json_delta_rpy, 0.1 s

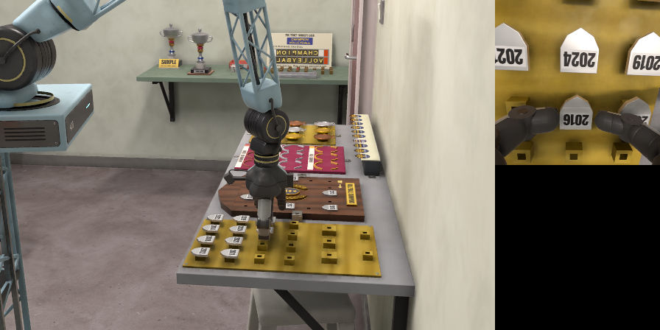R 608 29 19, 1 4 -100, 19 98 4, 38, tips 0 -32 158, 30 125 157, 0 29 160, -30 124 157. Base. Camera 469 -1407 651, 6 95 -30, 100 -7 0

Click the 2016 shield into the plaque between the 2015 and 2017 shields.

{"arm": {"rotation": {"roll": -0.2, "pitch": 0.0, "yaw": 0.0}, "grip": 0.22, "thumb": {"thumb_x": 0.0, "thumb_y": 2.4, "thumb_z": 0.0}, "middle": {"middle_x": 0.0, "middle_y": -3.2, "middle_z": 0.1}}}
